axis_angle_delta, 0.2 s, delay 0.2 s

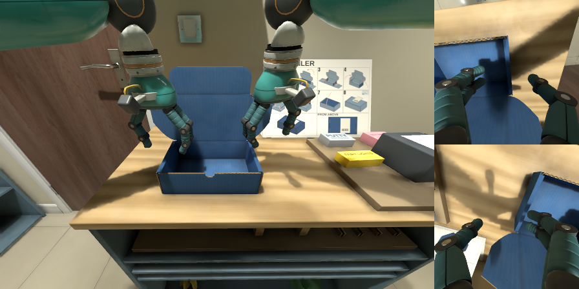R 510 -126 113, 12 -9 -99, -31 94 -12, 75, tips 0 -51 146, 12 43 147, -12 41 147. L 486 119 103, 5 -2 -100, 15 99 -1, 74, tips 0 46 146, 12 -45 147, -12 -45 147. Base. Head 0 31. Camera 198 0 276, 85 0 -52, 0 -100 0

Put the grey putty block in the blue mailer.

right position: 1.5 -3.5 0.0; rotation: 0.00 0.03 1.00 14.0; gripper: 6.4; thumb: 0.0 0.7 0.0; index: 0.0 -0.5 0.0; middle: 0.0 -0.4 0.0
left position: -1.0 3.4 0.5; rotation: -0.08 -0.13 -0.99 18.4; gripper: 7.5; thumb: 0.0 0.0 0.0; index: 0.0 0.0 0.0; middle: 0.0 0.0 0.0
base: 0.0 0.0 0.0
head: 0.1 0.0
